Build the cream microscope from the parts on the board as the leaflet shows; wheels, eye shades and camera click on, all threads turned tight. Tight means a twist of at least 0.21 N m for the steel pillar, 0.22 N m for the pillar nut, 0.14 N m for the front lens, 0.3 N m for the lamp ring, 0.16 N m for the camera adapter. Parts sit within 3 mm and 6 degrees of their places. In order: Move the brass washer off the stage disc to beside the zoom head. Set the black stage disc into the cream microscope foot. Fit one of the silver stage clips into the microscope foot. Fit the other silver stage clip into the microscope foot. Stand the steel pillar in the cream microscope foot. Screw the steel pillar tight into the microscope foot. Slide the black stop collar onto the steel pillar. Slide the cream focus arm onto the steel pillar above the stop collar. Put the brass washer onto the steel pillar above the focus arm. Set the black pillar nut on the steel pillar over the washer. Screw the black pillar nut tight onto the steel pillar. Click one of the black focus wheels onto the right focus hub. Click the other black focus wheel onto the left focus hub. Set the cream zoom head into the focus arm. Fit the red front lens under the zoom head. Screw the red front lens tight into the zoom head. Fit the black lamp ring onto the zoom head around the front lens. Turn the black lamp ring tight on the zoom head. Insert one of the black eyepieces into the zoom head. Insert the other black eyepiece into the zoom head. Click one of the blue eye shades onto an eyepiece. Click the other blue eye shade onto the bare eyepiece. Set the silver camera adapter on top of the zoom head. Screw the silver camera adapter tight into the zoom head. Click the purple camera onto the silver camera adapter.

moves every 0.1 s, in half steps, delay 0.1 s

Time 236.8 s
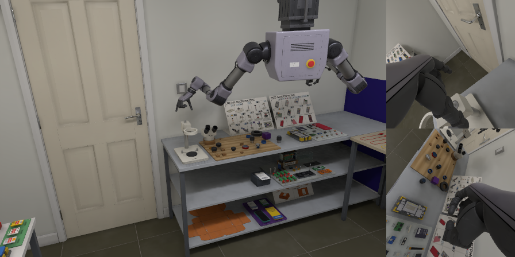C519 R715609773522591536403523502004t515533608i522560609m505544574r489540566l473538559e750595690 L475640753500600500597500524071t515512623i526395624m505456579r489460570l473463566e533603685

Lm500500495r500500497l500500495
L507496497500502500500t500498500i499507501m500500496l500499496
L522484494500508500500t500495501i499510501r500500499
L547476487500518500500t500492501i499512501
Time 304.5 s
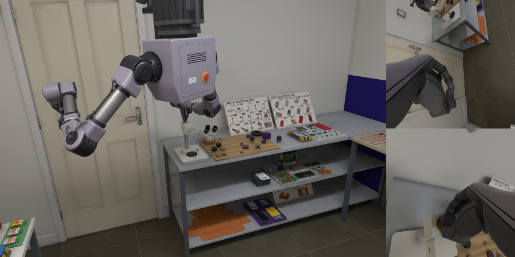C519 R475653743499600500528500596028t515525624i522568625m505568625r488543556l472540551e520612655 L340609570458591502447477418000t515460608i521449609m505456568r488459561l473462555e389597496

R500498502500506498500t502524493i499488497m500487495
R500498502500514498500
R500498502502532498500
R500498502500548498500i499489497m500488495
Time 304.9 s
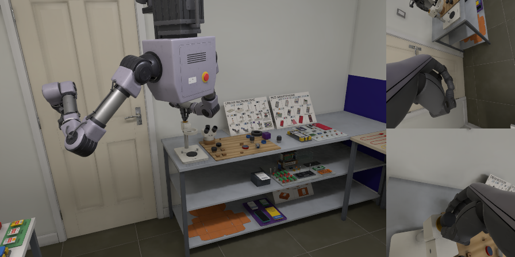C519 R475653743500600501539500592028t515525624i522568625m505568625r488543556l472540551e516613655 L340609570458591502447477418000t515460608i521449609m505456568r488459561l473462555e389597496

R500500502500566500500t502523493
R502500502500578500500t503522494i499490497m500489496
R502498502500584500500t503521494
R502498502500582498500
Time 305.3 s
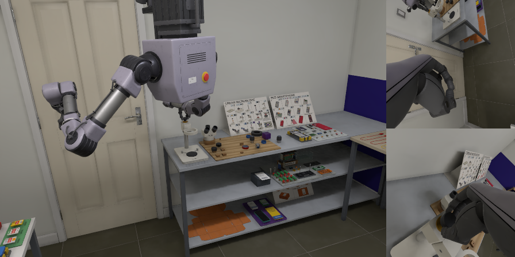C519 R476653743499600501586500551028t514524624i522568625m505568625r488543556l472540551e500609660 L340609570458591502447477418000t515460608i521449609m505456568r488459561l473462555e389597496

R502498502500574498500i499491498
R502498500500558500500
R502498500500532500500
hold
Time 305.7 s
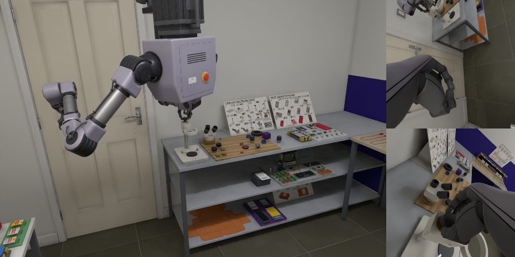C519 R476653743500600501598500519028t514524624i522568625m505568625r488543556l472540551e490602666 L340609570458591502447477418000t515460608i521449609m505456568r488459561l473462555e389597496

R502498500498502498500
hold
R502498502500500500500t502520495m500490497
Rt502515496i500493498m500493497
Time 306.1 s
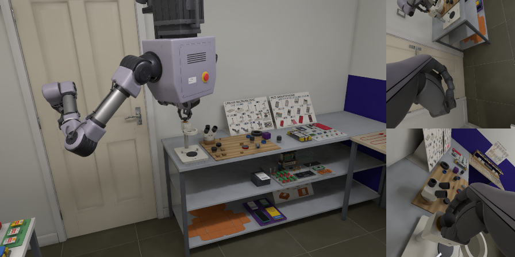C519 R476653743500600501598500518029t515524624i522568625m505568625r488543556l472540551e489602666 L340609570458591502447477418000t515460608i521449609m505456568r488459561l473462555e389597496

R502500500500498500500t501505499i500498499m500497499
R500500500500496500500t501500500i500501500m500501500
R500500502500496500500t500499500
R500500502500492500500i500501500m500501500
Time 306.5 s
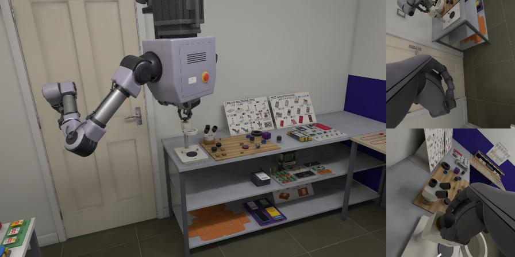C519 R476653743500600501598500520032t515522624i522569625m505569625r488543556l472540551e490602666 L340609570458591502447477418000t515460608i521449609m505456568r488459561l473462555e389596496

R500500500500468500500i500501500m500501500
R500500500500442500500t500498500i500503500m500503500
R500502498500418500500t500494500i501506501m500507500r500499503l500499502
R498502500500404500500i501506500r500499505l500498505
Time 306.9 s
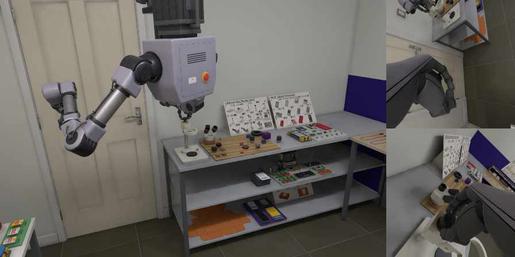C519 R476652744500600500582500557037t515520624i523572625m505572626r488543556l472540551e499609660 L340609570458591502447477418000t515460608i521449609m505456568r488459561l473462555e389596496

R498502498500398500500t500497500m500504500r500499505l501498506
R498500498502396500500r500499506l500499505
R500500498502396500500t500501500m500499500r500499505l500500504
R500500498500394500500r500499504
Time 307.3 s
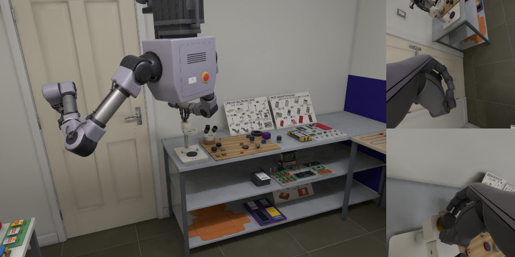C519 R475653743501600501518499598044t515517624i523576625m505576626r489541564l473538558e522612654 L340609570458591502447477418000t515460608i521449609m505456568r488459561l473462555e389596496

R498498498500396502500r500499502
R498498498500394502500r500499501
R500498498498396502500
R502498500498398502500
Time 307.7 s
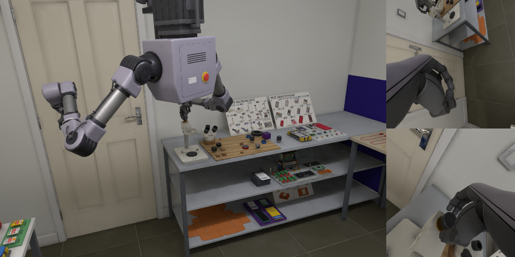C519 R475653743502600501442500582043t515518624i523576625m505576626r489540566l473538559e542603661 L340609570458591502447477418000t515460608i521449609m505456568r488459561l473462555e389596496

R504498501498402502500
R502500500498404502500
R502498500498404502500
R502498500498402502500
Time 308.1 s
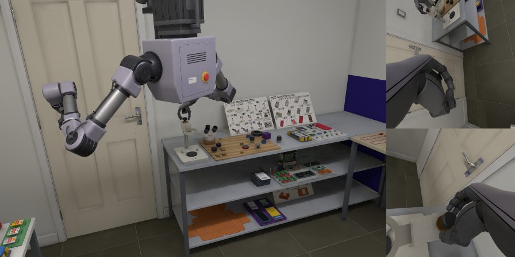C519 R476653743502600501402502521043t515518624i523576625m505575626r489540566l473538559e542593672 L340609570458591502447477418000t515460608i521449609m505456568r488459561l473462555e389597496

R502496502498400502500
R500498502498398502500
R498498500498408500500
R496496497498420500500
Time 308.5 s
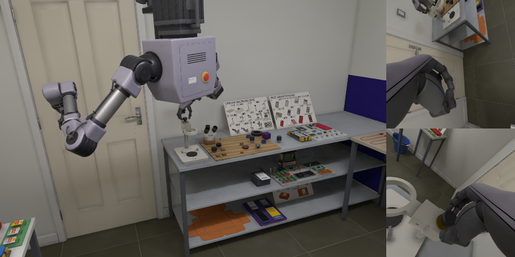C519 R476653743500600502417501444043t515518624i523576625m505575626r489540566l473538559e519589682 L340609570457590502447477418000t515460608i521449609m505456568r488459561l473462555e389597496

R497496495496448499500
hold
R500500498498496498500
hold
